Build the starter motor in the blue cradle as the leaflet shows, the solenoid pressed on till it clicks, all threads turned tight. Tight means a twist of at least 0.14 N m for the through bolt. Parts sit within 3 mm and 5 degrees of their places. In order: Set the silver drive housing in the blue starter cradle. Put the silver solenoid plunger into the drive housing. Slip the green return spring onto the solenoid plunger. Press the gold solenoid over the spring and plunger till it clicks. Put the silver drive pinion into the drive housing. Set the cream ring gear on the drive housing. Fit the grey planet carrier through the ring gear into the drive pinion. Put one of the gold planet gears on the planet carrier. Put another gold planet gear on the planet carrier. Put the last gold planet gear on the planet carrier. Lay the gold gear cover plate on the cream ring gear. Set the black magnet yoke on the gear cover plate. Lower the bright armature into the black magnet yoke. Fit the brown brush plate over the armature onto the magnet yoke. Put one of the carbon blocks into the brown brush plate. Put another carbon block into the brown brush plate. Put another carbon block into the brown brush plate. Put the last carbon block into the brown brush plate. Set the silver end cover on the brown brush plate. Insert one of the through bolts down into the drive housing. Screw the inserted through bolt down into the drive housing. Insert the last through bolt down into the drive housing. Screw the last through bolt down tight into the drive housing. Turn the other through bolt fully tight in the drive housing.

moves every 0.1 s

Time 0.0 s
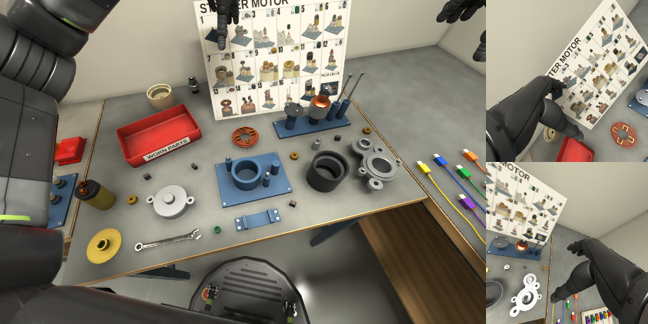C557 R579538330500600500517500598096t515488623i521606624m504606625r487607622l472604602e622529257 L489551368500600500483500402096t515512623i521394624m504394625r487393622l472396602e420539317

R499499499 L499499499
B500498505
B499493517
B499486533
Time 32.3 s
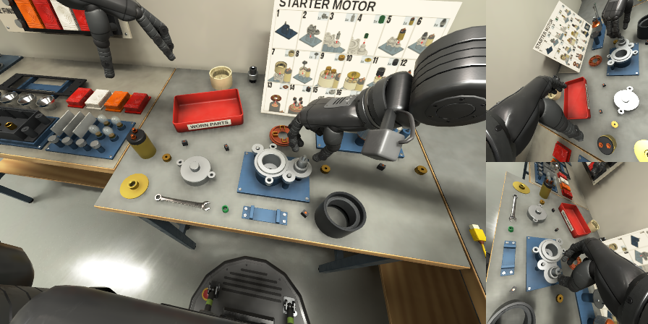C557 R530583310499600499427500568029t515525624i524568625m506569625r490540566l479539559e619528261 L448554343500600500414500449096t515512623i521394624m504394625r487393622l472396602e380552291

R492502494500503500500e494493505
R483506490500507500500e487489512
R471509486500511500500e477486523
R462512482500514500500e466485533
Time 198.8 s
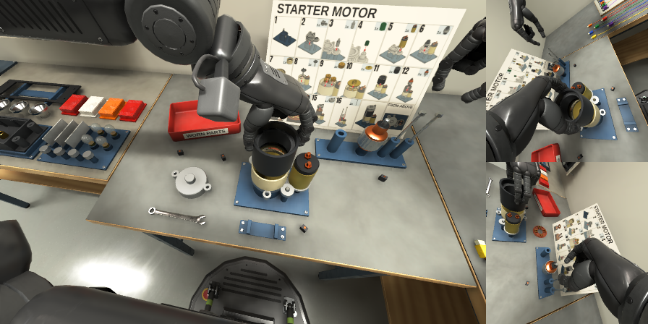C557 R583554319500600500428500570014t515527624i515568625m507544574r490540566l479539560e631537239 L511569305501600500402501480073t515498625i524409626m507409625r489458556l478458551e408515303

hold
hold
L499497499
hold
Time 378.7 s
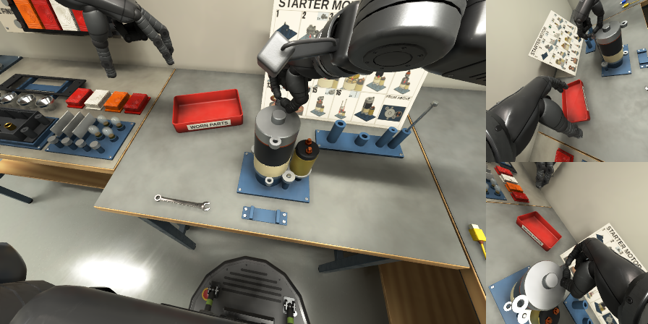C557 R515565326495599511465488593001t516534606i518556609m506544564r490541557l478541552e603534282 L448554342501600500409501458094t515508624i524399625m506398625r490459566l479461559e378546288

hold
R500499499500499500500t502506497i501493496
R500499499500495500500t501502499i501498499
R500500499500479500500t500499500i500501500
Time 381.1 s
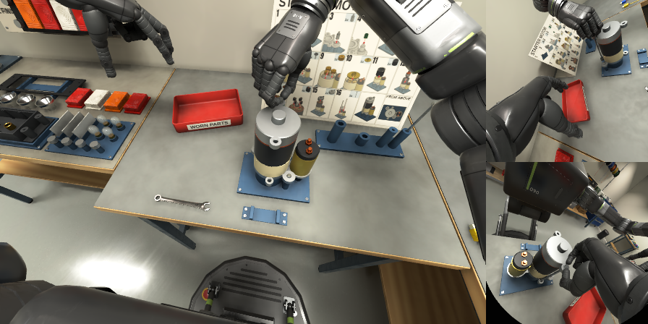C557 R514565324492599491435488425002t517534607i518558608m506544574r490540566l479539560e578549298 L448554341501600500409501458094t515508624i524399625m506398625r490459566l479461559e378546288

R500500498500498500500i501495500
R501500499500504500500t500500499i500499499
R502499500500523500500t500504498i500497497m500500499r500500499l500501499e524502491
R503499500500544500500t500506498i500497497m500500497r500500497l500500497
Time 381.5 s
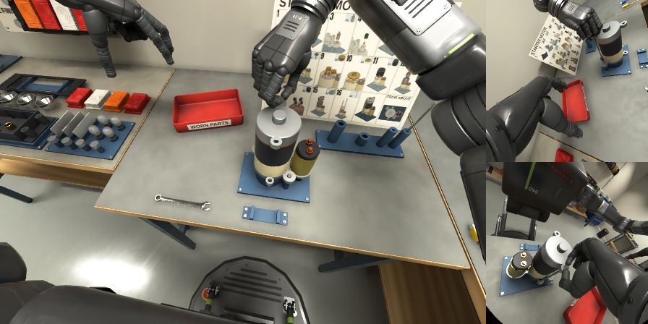C557 R514565325492599492427488432002t518533606i519556608m506544574r490540566l479539560e582549297 L448554341501600500409501458094t515508624i524399625m506398625r490459566l479461559e378546288

R503499499500556500500t500506498i501495497e556502474
R503499499500558501500i501493497m500500497r500500497l501500497
R502499499500557501500t502506498m500500497r500500497l501501498
R502499499501555501500t502506497i502492496m500500497l501501498e536481471
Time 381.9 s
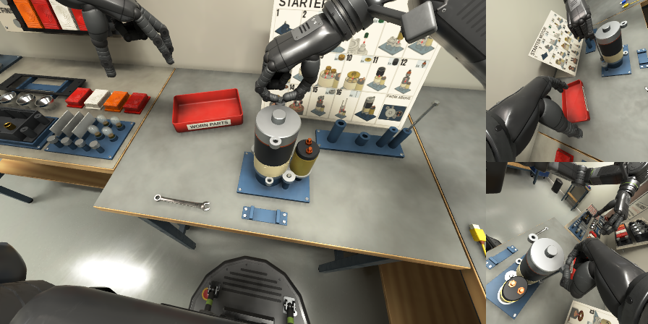C557 R514565325489599500401489504001t517534606i518557608m506544570r491540562l479539556e602548285 L448553341501600500409501458094t515508624i524399625m506398625r490459566l479461559e378546288

R502499498501551501500t502507497m500500497r499500497l500500498
R502499498500549501500t502508496i502491495m500500497r499500497l500500498
R501499497500547501500
R501500497500548500500m500500497r500501498l500501498e492478502
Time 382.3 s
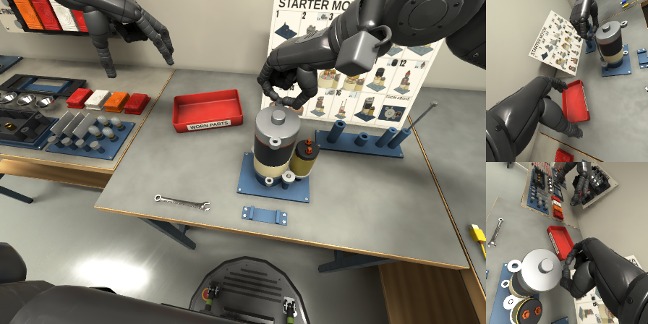C557 R515565326491599508426488567001t517534606i520556608m506544566r490540559l479540554e609538278 L448554342501600500409501458094t515508624i524399625m506398625r490459566l479461559e378546288

R501499497500547500500e480489514
R500499498501534500500
R500499498501516500500m500501498r500501498l500501499
hold
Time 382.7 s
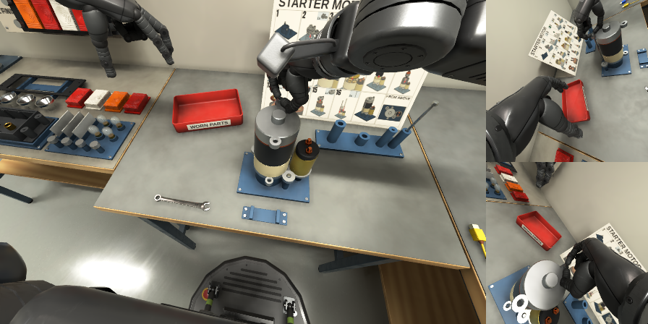C557 R515565326496599511465488593001t517534606i519556608m506544564r490541558l478541552e603534282 L448554342501600500409501458094t515508624i524399625m506398625r490459566l479461559e378546288

hold
hold
R500499499500499500500i501492495r500501500
R499499499500495500500t501503498i500496498
R499499499500479500500t500499500i500501500r500499500
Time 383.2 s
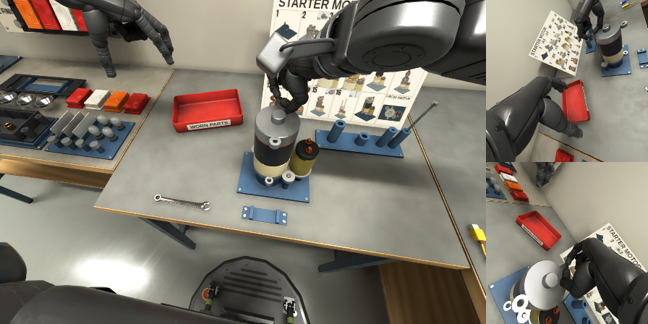C557 R515565326496599511463488592001t517534606i519556608m506545563r490542556l478541551e603534282 L448554342501600500409501458094t515508624i524399625m506398625r490459566l479461559e378546288

R499499499500461500500r500499500
R500499499500453500500t500498500i500502500
R501499500500452501500t500497500i500503500
R500499500500451501500t500496500i500504500
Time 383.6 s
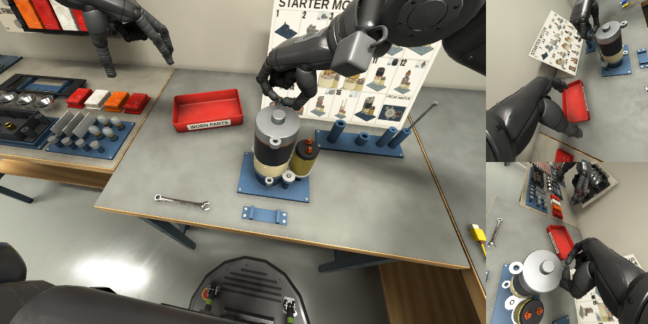C557 R514565325491599506417489555004t517532606i519559608m506545563r490541557l478541551e608544281 L448554342501600500409501458094t515508624i524399625m506398625r490459566l479461559e378546288

R500499500501450501500t500498500m500500501
R499499499501448500500t501500500i499503499m500499505r500499502l500499504
R499499498500446500500m500498507r500499506l500499503
R499499498500445500500i499501500m500498508r500500505l501497504e454503528
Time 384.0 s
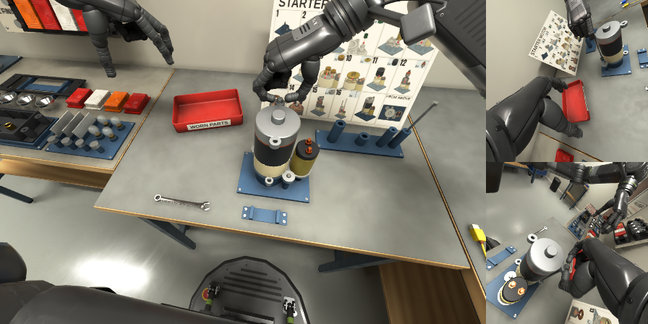C557 R514565325489599498402488487007t517531606i519562607m506544567r490540559l478541554e597552289 L448554342501600500409501458094t515508624i524399625m506398625r490459566l479461559e378546288

R499499498500445500500m500500506r500500503l501498503
R500499497500454500500m500501504r500500502l501499503
R500499497500474500500r500500502
Rm500500502l500500502
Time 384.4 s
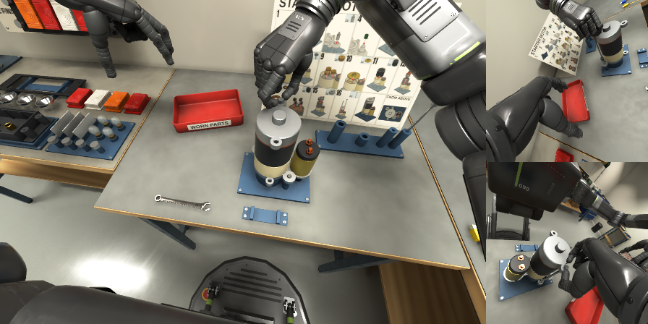C557 R514565325491599491426487435007t518531606i518563608m506543573r490540563l479539557e581551297 L448554341501600500409501458094t515508624i524399625m506398625r490459566l479461559e378546288

Rr500500502
Rr500500502l500500502
Rt500502501i500497500r500500502
R500500499501495500500t500505501i500495500e497492501
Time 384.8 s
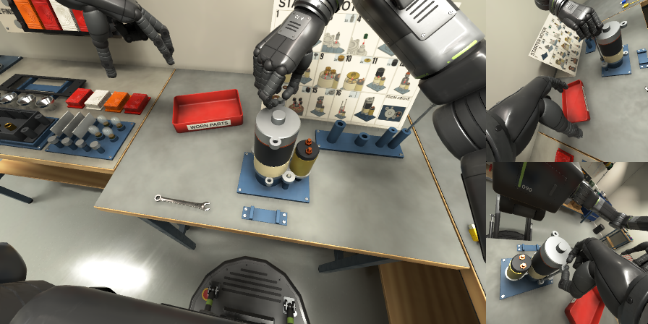C557 R514565325491599491427487432007t518531606i518563608m506543574r490540565l479539559e581551297 L448554341501600500409501458094t515508624i524399625m506398625r490459566l479461559e378546288

R500500499501490500500i500495500
R501499499500490500500t500502500i501495500
R500500499500493500500t500498500i501495500
R500500498500498500500t500499499i500498499
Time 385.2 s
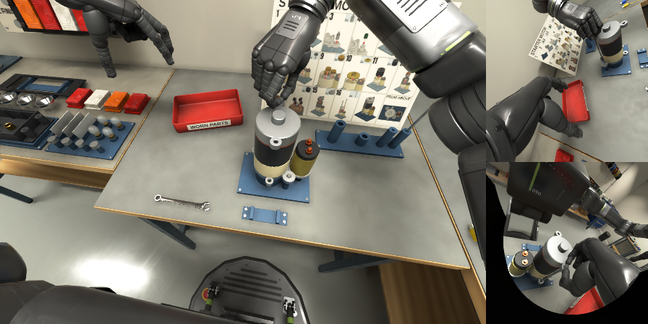C557 R514565325492599491436488424001t518534607i519557609m507543574r490541566l479539560e578548298 L448554341501600500409501458094t515508624i524399625m506398625r490459566l479461559e378546288

R501500498500504500500t500502498i500496497m500500498r500500499l500500499
R502500500500523500500t500504498m500500497r500500497l501500497
R502499500500544500500t501505498i501496498m500500497e545505482
R503499499500556500500m500500497r500500497
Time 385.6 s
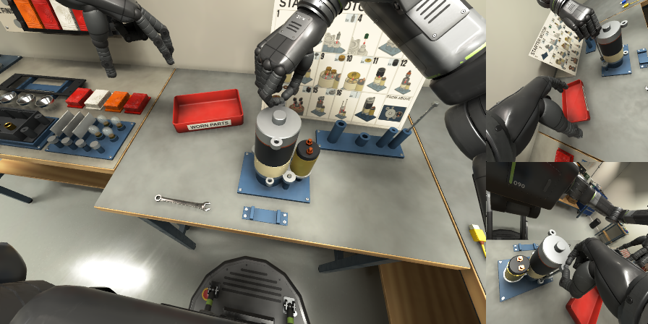C557 R514566325491599493416488446001t518534606i519557608m507543572r490541563l479539557e587550294 L448554341501600500409501458094t515508624i524399625m506398625r490459566l479461559e378546288

R503499499500558500500i501495498m500500497r500500497l500501498e553496470
R502499499500556501500t501505498i501494497m500500497
R502499499501554501500
R502499498501552501500t501506497i501493496m500500497r499501498l500501498
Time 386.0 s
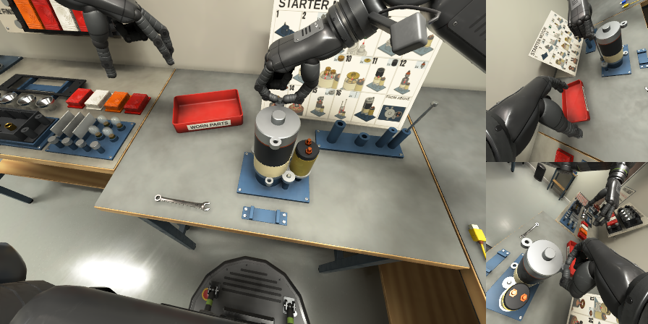C557 R514566326489599501401489513001t518534606i519557608m507543569r491541561l479540556e605546283 L448554342501600500409501458094t515508624i524399625m506398625r490459566l479461559e378546288

R502499498501549501500
R501499498500547501500t501507497i501491495m500500497r500501498l500501498e504469490
R501499498500547500500t502508497i502491495m500501498r500501498l500501498e492474501
R501499498500547500500e481487513
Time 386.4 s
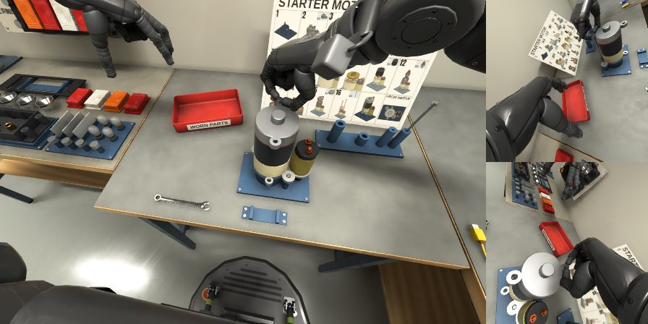C557 R515565326493599509439488578001t517535606i518557608m507544565r490542559l478541553e608535279 L448554342501600500409501458094t515508624i524399625m506398625r490459566l479461559e378546288

R501499498501534500500t502508496m500501498r500501498l500501498
R500499499501516500500
hold
Rt502507497i501492495r500501499
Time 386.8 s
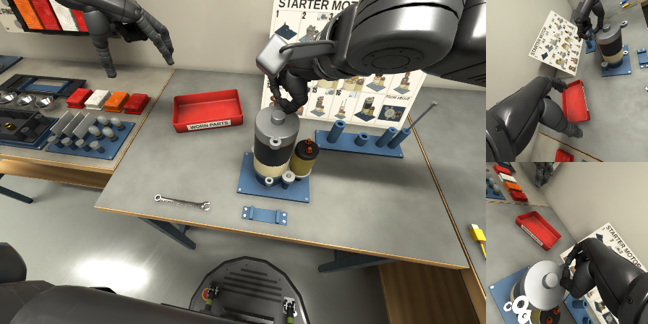C557 R515566326495599511465488593001t517534606i519557608m507545563r490543557l478542551e603534282 L448554342501600500409501458094t515508624i524399625m506398625r490459566l479461559e378546288

Rt502506498i501493496
Rt501504499i500494497m500500501r500500501l501499501
R500499499t501502499i500496498m500500502
Rt500501499i500498499m500500501l500500501
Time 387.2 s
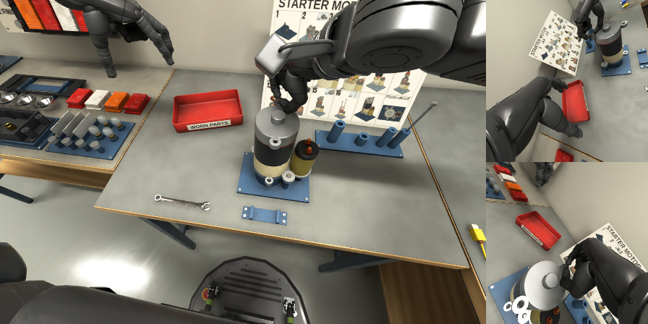C557 R515565326496599511465488593001t517534606i518556608m507545565r490543557l479541552e603534282 L448554342501600500409501458094t515508624i524399625m506398625r490459566l479461559e378546288

R500499499500498500500t500500499i500501500m500500499r500500499l500501499
R500499499500484500500t500499500
R500499499500466500500t501498500i500502500l500500499
R501499500500455500500t501497500i500503500
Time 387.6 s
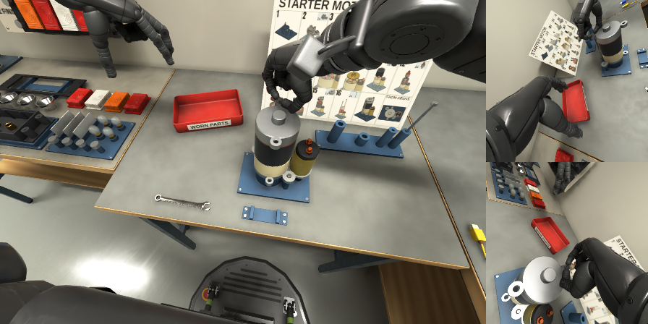C557 R515565326493599509438489577003t517533606i518558608m507545563r490543556l478542551e606538281 L448554342501600500409501458094t515508624i524399625m506398625r490459566l479461559e378546288

R501499500500453500500t501496501i500504500
R500499500500452501500t500497500i500504500m500500501r500500501l500500501
R499499499500450501500t500499500m500499504r500499502
R499499499501448500500t500501500m500500506l501497503
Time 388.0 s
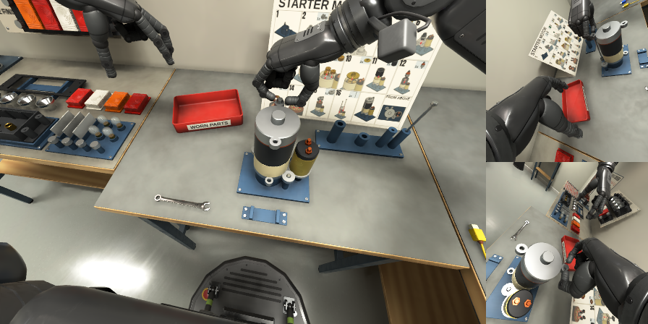C557 R514565326489599503405489530009t518530606i518562608m507544565r490542557l478542552e606548283 L448554342501600500409501458094t515508624i524399625m506398625r490459566l479461559e378546288

R499499498501446500500i499501500m500500506r500498506l501499503
R499499498500445500500m500500506l501497504
R500499498500445500500t500501500m499499505l500499505
R500499498500449500500r500500502e451494522
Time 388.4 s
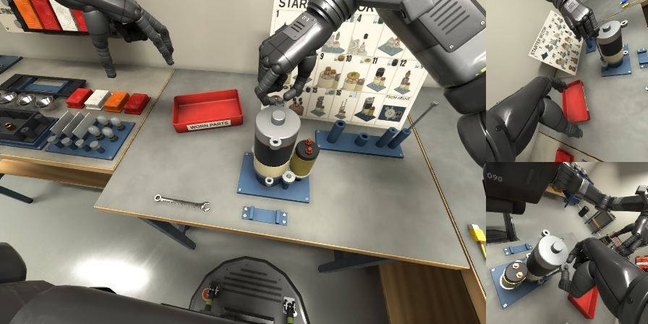C557 R514565325490599493416488447007t518531607i518563608m506543573r491540563l479539557e589552294 L448554342501600500409501458094t515508624i524399625m506398625r490459566l479461559e378546288

R500499498500468500500r500500502
Rl501500501
Rr500500502l501500501
R502499498
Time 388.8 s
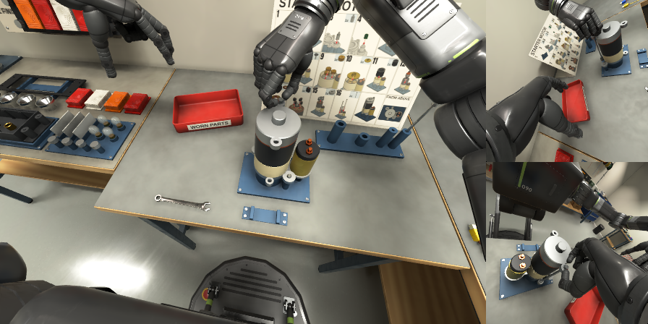C557 R514565325491599491427487432007t518531607i518563608m506543574r491540565l479539559e581550297 L448554341501600500409501458094t515508624i524399625m506398625r490459566l479461559e378546288

Ri500499500
R500500499501497500500t500505500i501494500e497496501
R500500499501491500500e491494503
R501499498500489500500i501494499
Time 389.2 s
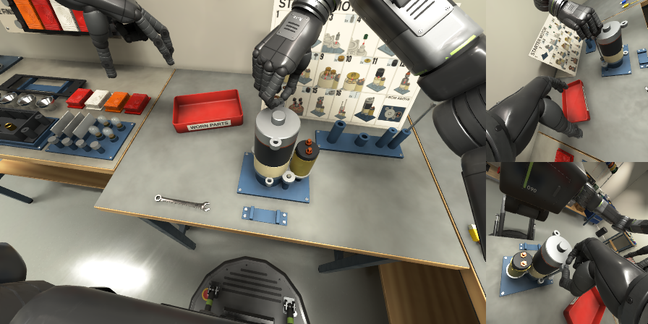C557 R514566325492599491433488427002t518534607i518558609m506543574r491540566l479539559e580549297 L448554342501600500409501458094t515508624i524399625m506398625r490459566l479461559e378546288

R500500498500491500500t500497499i501494499
R500500498500496500500t500499499i500497499
R501500498500502500500t500502498i500496498m500501499r499500498l500501499
R502499499500518500500t500505498m501500497r499500497l500500498
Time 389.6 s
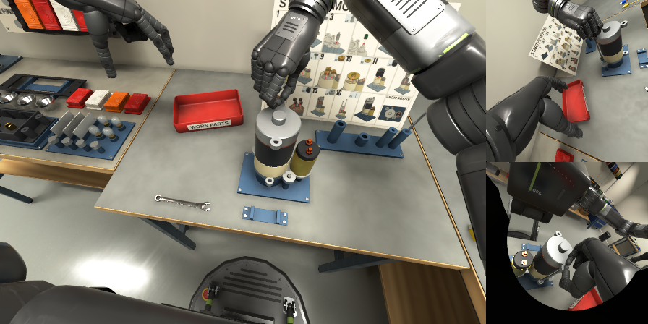C557 R514566325492599491434488426002t517533606i519556608m506543573r490540565l479539559e578549298 L448554342501600500409501458094t515508624i524399625m506398625r490459566l479461559e378546288

R502499500500538500500t501506498i501496498l500500497e541504484
R503499500500552500500t501506498i501495498m500500497r500500497l500500497
R503499499500558500500t501506498i501494497m500500497r500500497
R503499499500557501500t501507497i501493496m500500497l501501498e547492470
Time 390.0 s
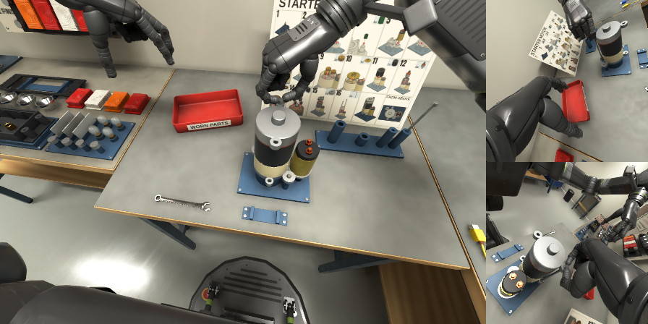C557 R514566325489599498401489489000t517535606i518557608m506543569r490540561l479539556e596550289 L448554341501600500409501458094t515508624i524399625m506398625r490459566l479461559e378546288

R502499498501555501500t502507497i502492496m500500497r500501498l501501498
R502499498501552501500
R502499498500550501500t502508496i501491495m500500497r500501498l500501498
R501499497500548501500
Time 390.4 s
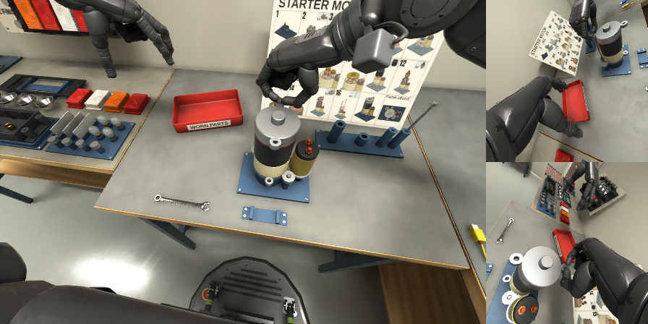C557 R514566326490599506419488557000t517535606i518556608m506543566r490541559l479541553e608542280 L448554342501600500409501458094t515508624i524399625m506398625r490459566l479461559e378546288

R501500497500547500500t502509496m500501498r500501497l500501498
R501500497500548500500e483486511
R501499498501538500500t503509496i502490494m500501498l500501498
R500499499501521500500
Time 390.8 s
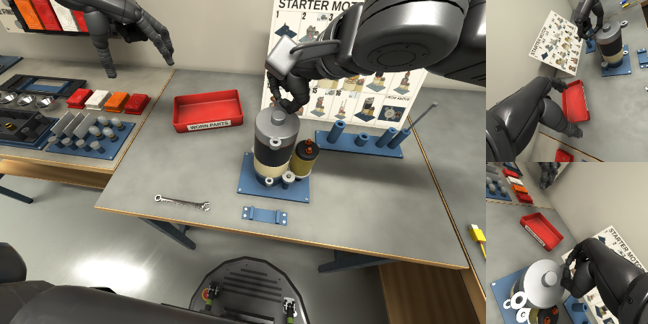C557 R515566326495599511462488592001t516535606i518556608m507544564r490542557l478542551e605535282 L448554342501600500409501458094t515508624i524399625m506398625r490459566l479461559e378546288

R500499499r500501499
hold
hold
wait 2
R500499499500499500500t502505498i501494497
